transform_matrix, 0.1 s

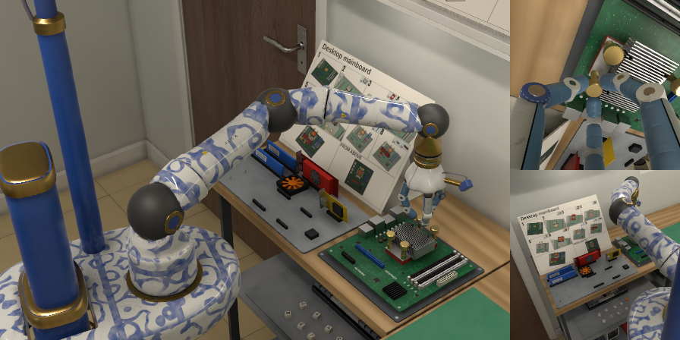R 654 -32 75, 0 0 -100, -99 -17 0, 18, tips 0 -16 147, 14 7 147, -17 8 147. Base. Camera -156 -1246 1212, 27 77 -57, 94 -35 -4
matrix: 0.166 -0.986 0.003 0.654 -0.986 -0.166 -0.002 -0.032 0.002 -0.003 -1.000 0.075; gripper: 0.018; thumb: 0.000 -0.016 0.147; index: 0.014 0.007 0.147; middle: -0.017 0.008 0.147
base: 0.000 0.000 0.000

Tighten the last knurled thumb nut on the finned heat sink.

matrix: 0.588 -0.809 0.003 0.653 -0.809 -0.588 0.000 -0.032 0.002 -0.002 -1.000 0.076; gripper: 0.022; thumb: 0.000 -0.017 0.146; index: 0.017 0.009 0.147; middle: -0.019 0.010 0.147
